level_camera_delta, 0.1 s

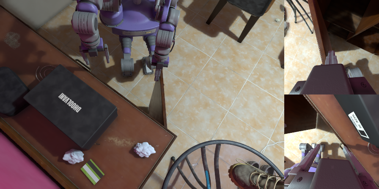R -163 734 450, 0 100 0, -99 0 -14, 80. L 122 876 442, -3 94 -34, -99 0 11, 0. Camera 1545, 5 93 37, 100 -5 0

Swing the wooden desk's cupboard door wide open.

R500500500500500500500 L553505503500499500501
